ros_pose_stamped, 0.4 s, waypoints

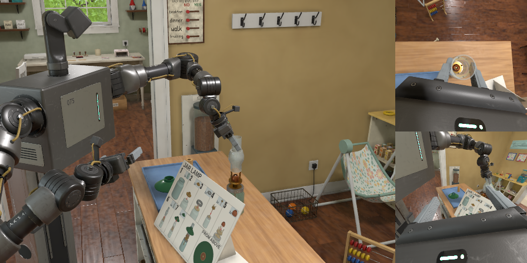R 314 -86 1241, -11 99 -7, 94 13 31, 110. L 535 453 1098, 52 21 -83, 38 -92 1, 41. Camera 909 -1031 1712, -33 88 -34, 94 34 -1
right_pose: {position: {x: 0.3144, y: -0.0862, z: 1.2410}, orientation: {x: -0.395, y: -0.616, z: -0.528, w: 0.431}}
right_gripper: {position: 0.1100}
left_pose: {position: {x: 0.5354, y: 0.4529, z: 1.0980}, orientation: {x: -0.938, y: -0.188, z: -0.286, w: 0.052}}
left_gripper: {position: 0.0406}

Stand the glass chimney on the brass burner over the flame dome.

right_pose: {position: {x: 0.3146, y: -0.0867, z: 1.2409}, orientation: {x: -0.395, y: -0.615, z: -0.529, w: 0.431}}
left_pose: {position: {x: 0.5342, y: 0.4544, z: 1.0772}, orientation: {x: -0.939, y: -0.187, z: -0.283, w: 0.055}}
left_gripper: {position: 0.0306}
